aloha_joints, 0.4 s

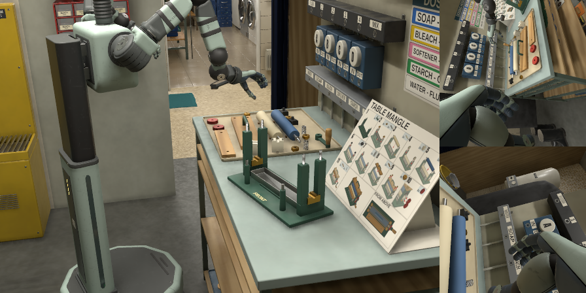R joints 134 7 -17 126 -37 55 -58, 537 -264 1049, 53 -25 -81, 82 38 43, 53, tips 12 7 105, 18 72 105, 3 72 105, -10 72 102. L joints 168 19 -56 137 -49 -20 -113, 353 327 1108, 39 9 -92, -41 91 -8, 40, tips 12 -13 104, 18 -66 106, 4 -65 105, -11 -66 102. Torso joints 816. Base. Camera -529 -1874 1605, 45 81 -38, 87 -50 -3
[2.930, 0.339, -0.972, 2.398, -0.863, -0.341, -1.972, 0.49, 0.012, -0.013, 0.104, 0.018, -0.066, 0.106, 0.004, -0.065, 0.105, -0.011, -0.066, 0.102, 2.338, 0.122, -0.299, 2.205, -0.648, 0.959, -1.011, 0.65, 0.012, 0.007, 0.105, 0.018, 0.072, 0.105, 0.003, 0.072, 0.105, -0.010, 0.072, 0.102, 0.816, 0.000, 0.000, 0.000]

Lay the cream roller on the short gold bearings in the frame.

[2.929, 0.339, -0.971, 2.397, -0.863, -0.341, -1.971, 0.50, 0.012, -0.014, 0.105, 0.018, -0.066, 0.106, 0.004, -0.065, 0.106, -0.011, -0.066, 0.102, 2.269, 0.159, 0.037, 2.092, 0.146, 0.949, -0.243, 0.66, 0.012, 0.007, 0.105, 0.018, 0.072, 0.105, 0.003, 0.072, 0.105, -0.010, 0.072, 0.102, 0.816, 0.000, 0.000, 0.000]
